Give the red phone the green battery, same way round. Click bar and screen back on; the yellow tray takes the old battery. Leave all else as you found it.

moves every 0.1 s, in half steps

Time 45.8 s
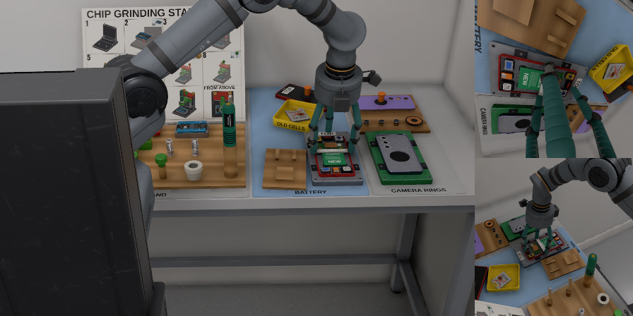C534 R552684540499599517414491549084e507579507

R500534500
hold
hold
R500524500
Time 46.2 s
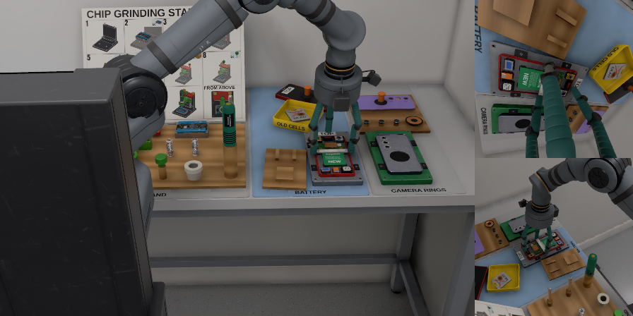C534 R552684540499599516414491550084e507579507

R500514500
R500506500
R500498500
R500496500
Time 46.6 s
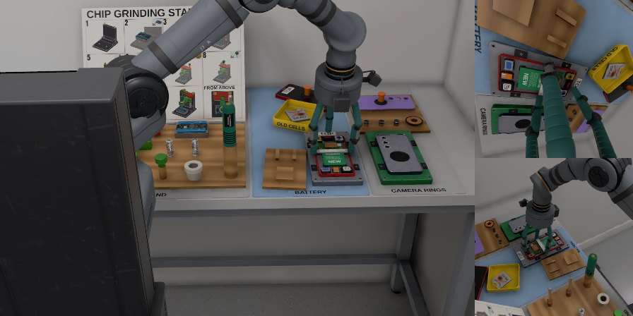C534 R552684540499598518414491549084e507578507

hold
hold
R500496500500500500510
R500496500500500500508
hold
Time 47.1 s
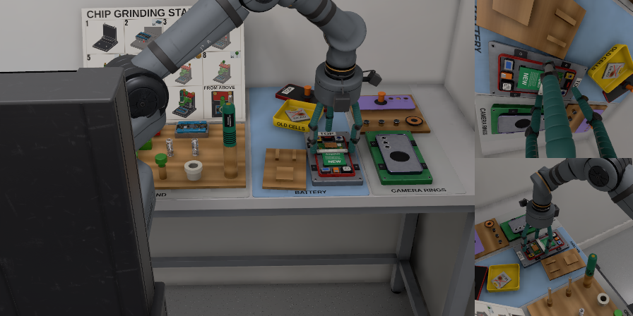C534 R552683540499598518414491549089e507578506

hold
R500496500
R500484500
R499470514498488497500
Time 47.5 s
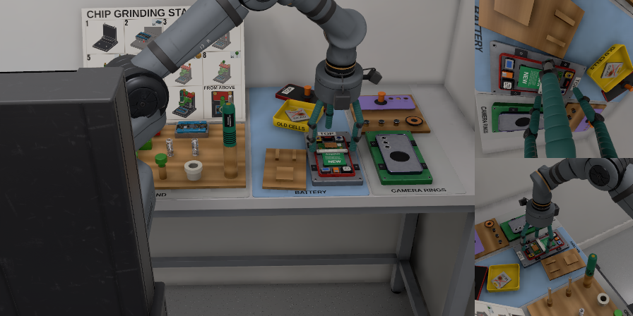C534 R552682540499598518413491549092e506577506

R496458537492468491500
R492458562489448481500
R491466581489432472500
R492476586491422468500
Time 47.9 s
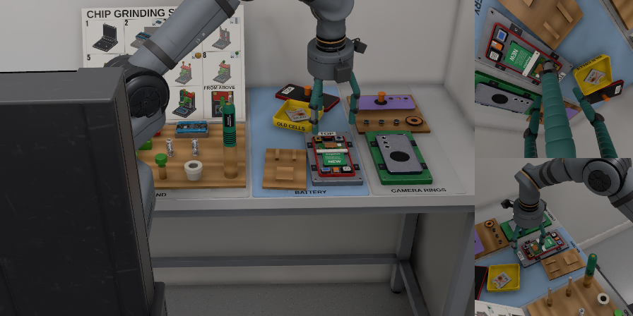C534 R551673552507599512401506515092e500575514

R492484586494420466500
R492488583502420467500
R490490582509420467500
R491492581513422470500
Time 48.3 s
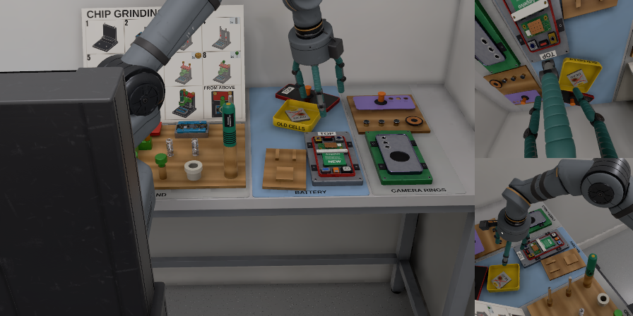C534 R549670571523595521416530456092e492573520

R490494582516422472500
R490498579520426475500
R492500574523434480500e543502487
R492500571523438484500e560516484
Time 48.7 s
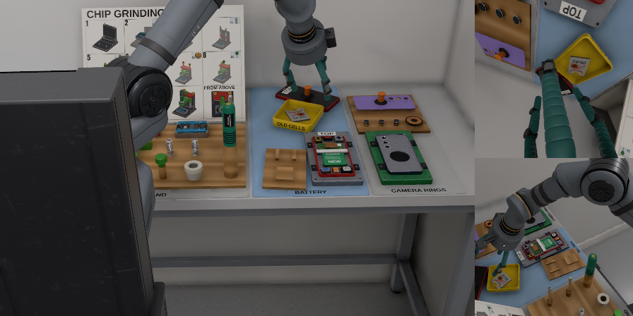C534 R547669587523587543453549426092e495573520

R493502573522442490500e560536491
R490506579523446492500
R489512562518464494500
R497518532509486499500
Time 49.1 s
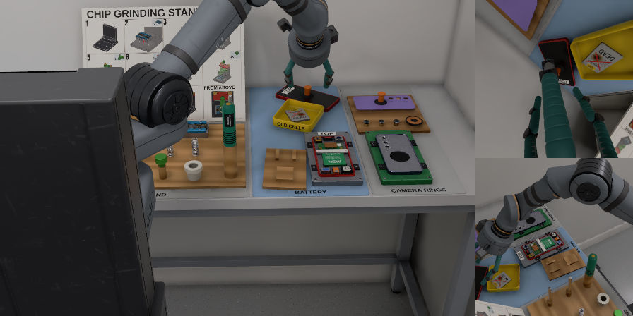C534 R544671604508578563493563423092e505582520

R502514511
R503508501
hold
hold
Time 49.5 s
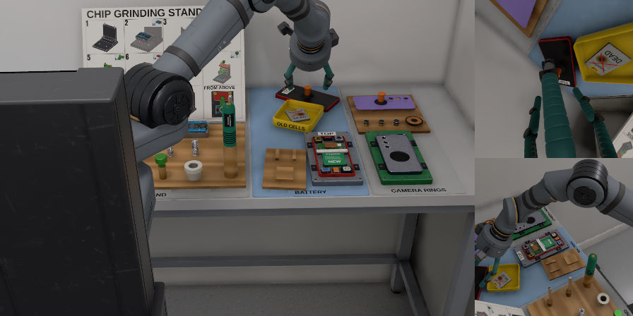C534 R544673605507577564493564424092e506584521

hold
R502510503501500502460
R502520508501500502460
R504528514501500502460
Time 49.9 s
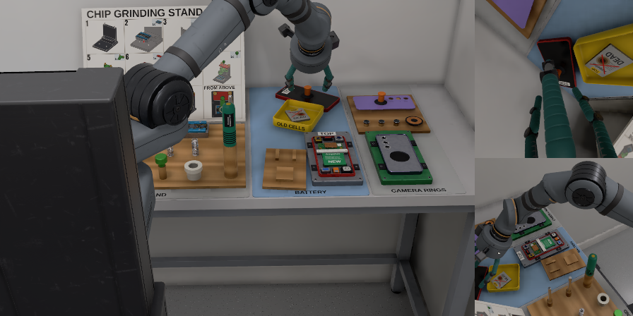C534 R545675606506576564493565424090e507586522

R503532517501500502460
R501530513500500500461
R502524511
R501518509
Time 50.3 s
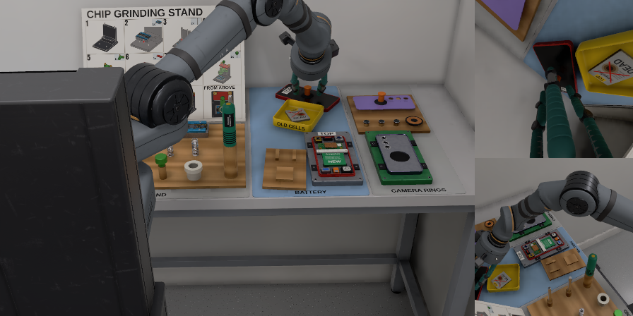C534 R545682609505576564492565424052e508592524

R501514506
hold
hold
R500500500
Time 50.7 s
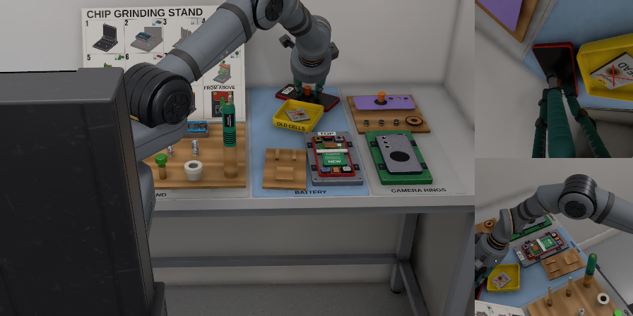C534 R545684610505576564492565424040e508594525

hold
R500502500501500502460
hold
R500502500
hold
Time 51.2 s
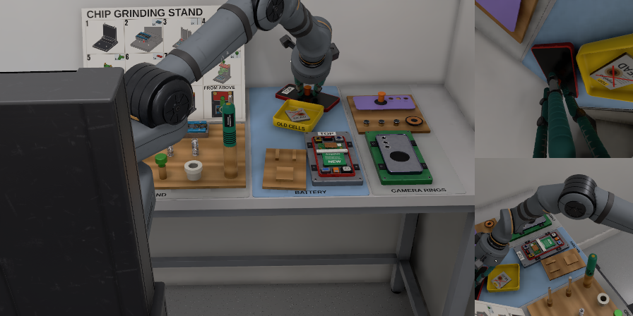C534 R545684610505576565492565424028e509595525

hold
hold
hold
hold
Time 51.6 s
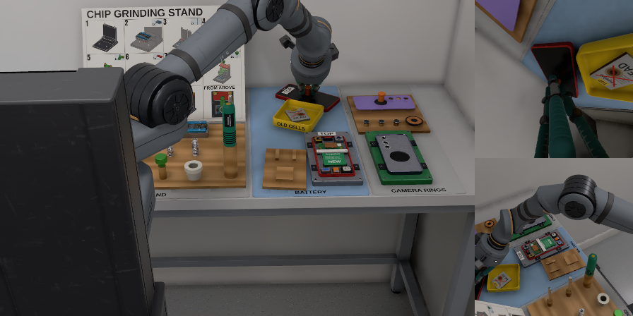C534 R545684610505576565492565424020e509595525

R502498499
R500488500
R500474500
R499466498
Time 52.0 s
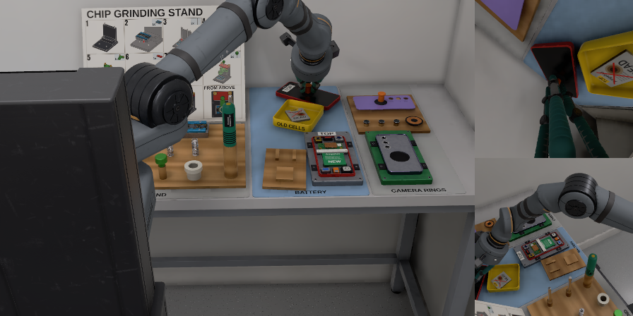C534 R545681610505576565492565424019e508593525

R501460495500502500500
R516452479500510500500
R532446459500520500500
R543454438500528500500
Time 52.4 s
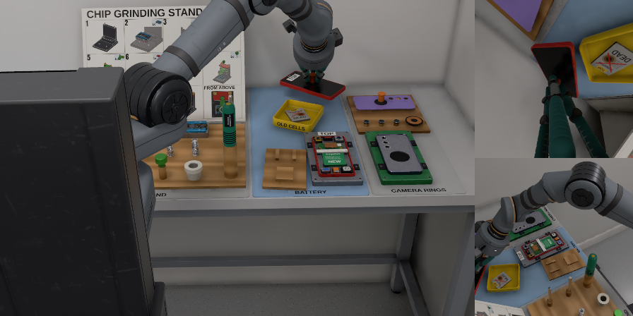C534 R549671605510576564486565425019e506584521

R547468429500534500500
R543482427498538501500
R536488426498538501500
R527492431500534500500
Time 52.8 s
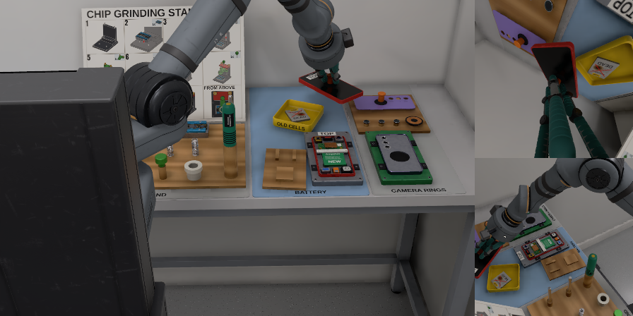C534 R558666589527576559466565432019e504573513

R520498435500530500500
R515502443498526501500e490478483
R509502447498524501500e485482490
R508504442498526501500e473484497
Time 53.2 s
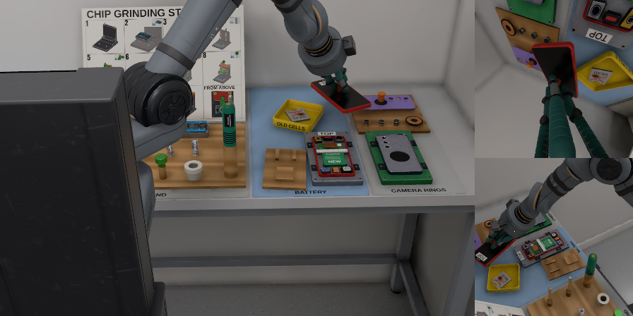C534 R562665576539576552453565441019e501568509

R504502438498526501500
R499504434497526499500
R495504427499526498500
R488508419500526500500
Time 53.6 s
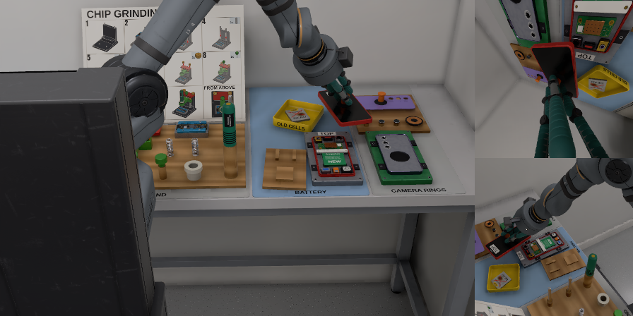C534 R562666561548576544442565451019e492566508

R482510416498524501500
R474514411498522501500
R466518409498520501500
R464522417500514500500e466504469
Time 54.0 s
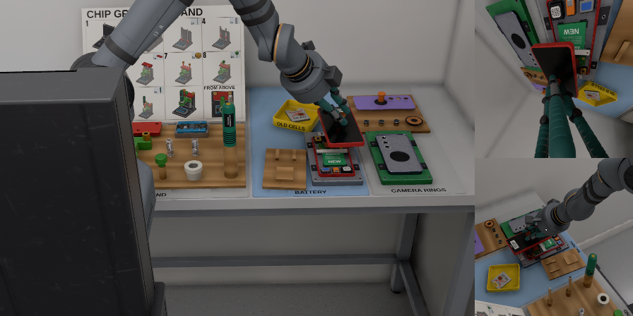C534 R556669542554576535434565461019e481566503

R466526432500508500500e484502472
R480530461498504501500e492510486
R492526486e503516498
R499516498
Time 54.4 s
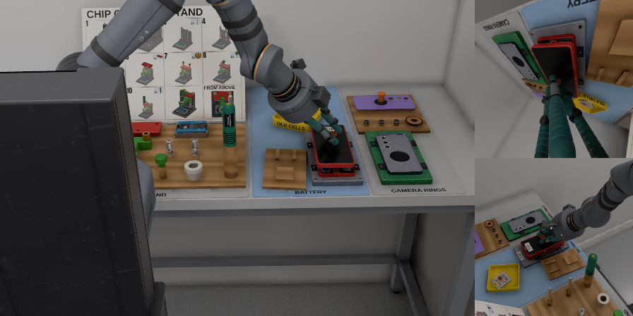C534 R551675532555576533433564463019e479568499

R501508502
R501500502
hold
hold
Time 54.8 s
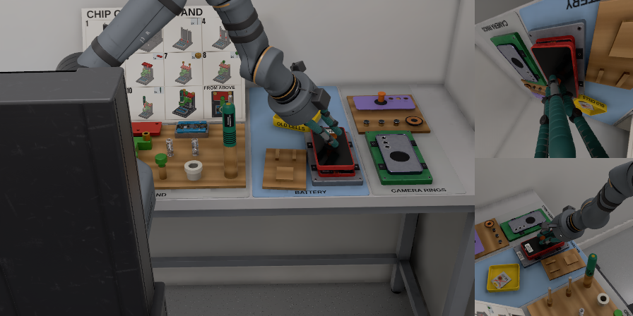C534 R551676532555577533433564463019e480568499

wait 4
R503506498
R508512498501500502500
R506514499
R502514499
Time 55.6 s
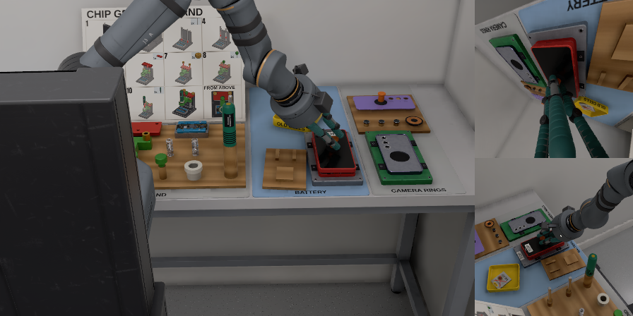C534 R552678532555577533432564463019e482570499

R499512498
R500512500
R502518499
R500526500
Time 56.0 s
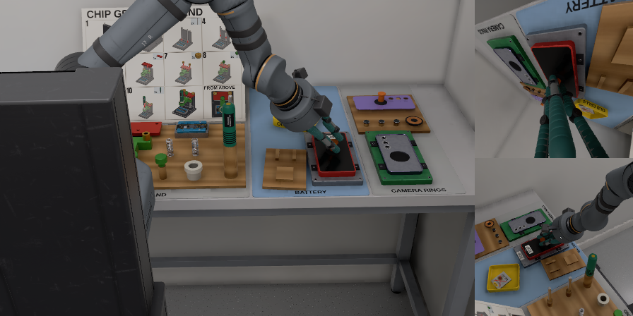C534 R552679532555576533433565463019e483572500

R500536500
R500542500
R502542499499500505500
hold
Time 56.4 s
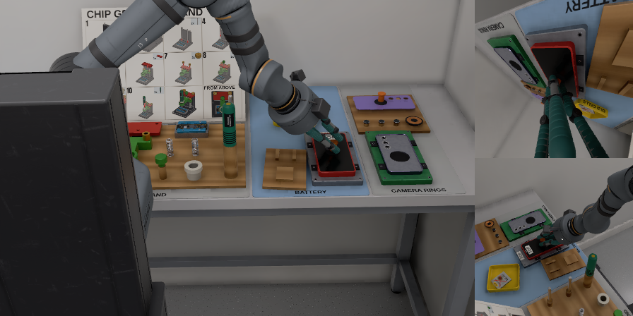C534 R552680532557574535435567464019e483573499

hold
R502530499
R502520499
R502508499
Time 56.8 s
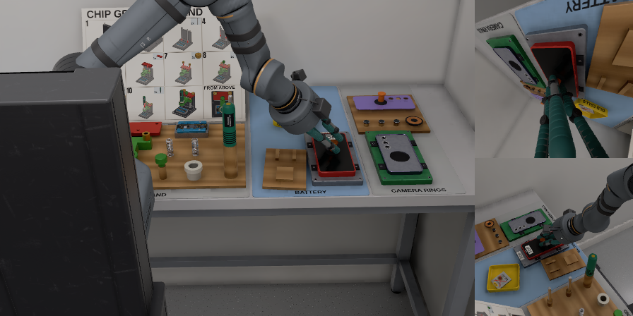C534 R552680532556575535434566464019e483572499

R502500499
R501498497
R501496497
hold
hold
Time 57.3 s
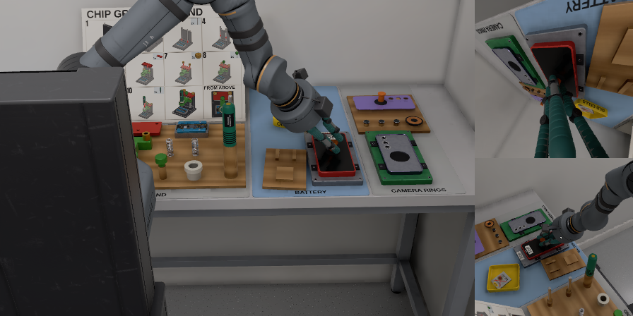C534 R552680532555577534433564463019e483571499

R501498497500502500525
hold
R499498498
hold
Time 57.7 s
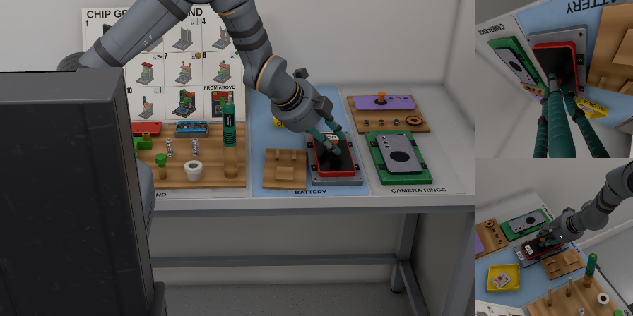C534 R552679531555576534433564464033e483571499

hold
hold
R497494499
R496482498
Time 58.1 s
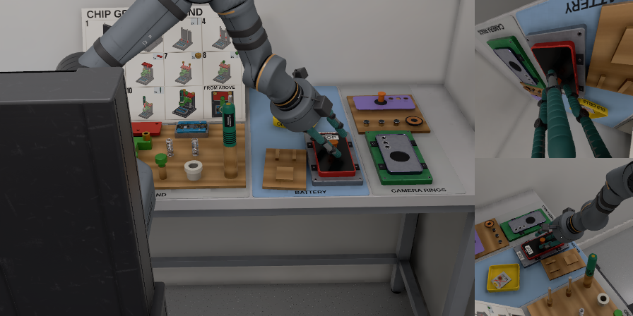C534 R552679532555577534433564464044e482571499

R490462494
R484438488
R479420487
R481412488
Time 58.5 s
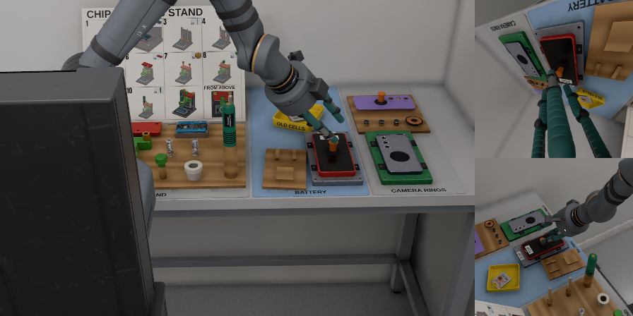C534 R549666530555576534433564464044e475561497

R485424490
R489448493
R493472495
hold
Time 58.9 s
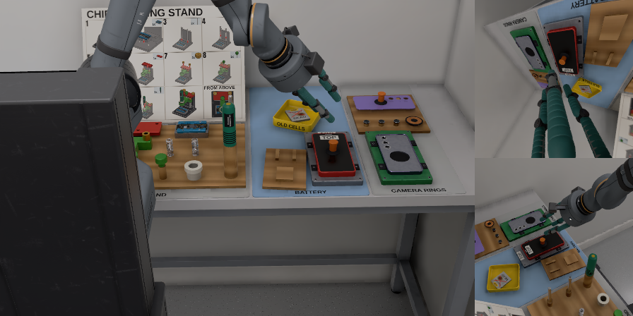C534 R546653528555577533433564464044e468552493

hold
hold
hold
hold
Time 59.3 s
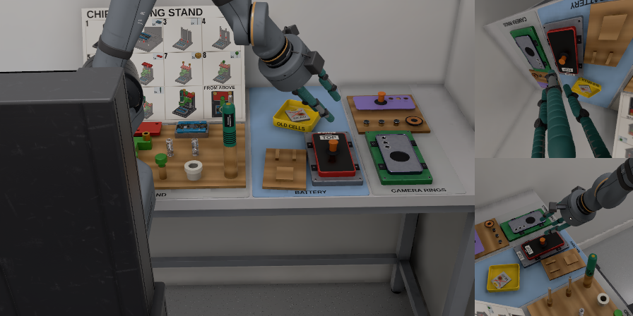C534 R546653528555577534433564463044e468552493

hold
hold
hold
hold
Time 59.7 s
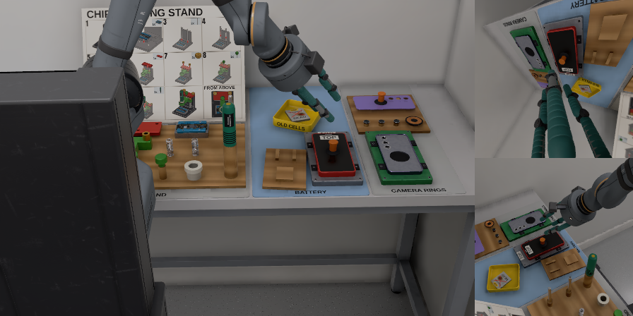C534 R546653528555577534433564463044e468552493

hold
hold
hold
hold
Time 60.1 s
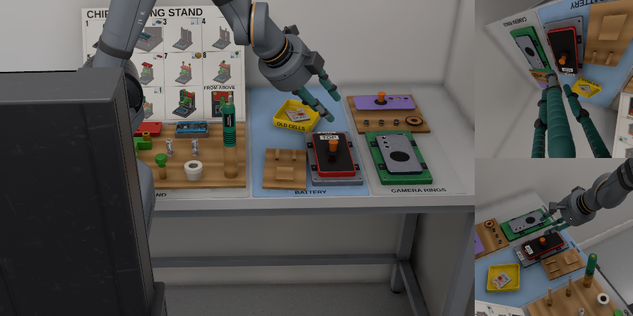C534 R546653528555577534433564463044e468552493

done
